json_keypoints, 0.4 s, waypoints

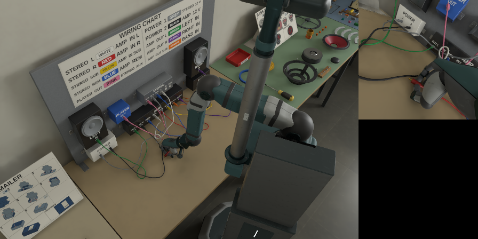R 72 526 -4, -14 11 -98, 26 96 7, 1, tips 18 34 106, 19 57 108, 7 44 69. Base. Camera -711 147 1326, 60 23 -77, 36 -93 0
{"arm": {"points": [89.2, 512.1, 114.1, 69.3, 515.5, -4.7, 74.9, 535.8, -3.2], "thumb": [17.5, 34.2, 105.8], "index": [19.0, 56.8, 108.3], "middle": [6.6, 43.9, 69.4]}, "base": [0.0, 0.0, 0.000]}

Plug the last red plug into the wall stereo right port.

{"arm": {"points": [102.5, 504.9, 109.0, 65.9, 516.6, -5.1, 74.9, 534.9, -4.3], "thumb": [17.2, 35.1, 106.7], "index": [18.4, 55.3, 107.8], "middle": [6.6, 43.9, 69.3]}, "base": [0.1, 0.0, 0.000]}
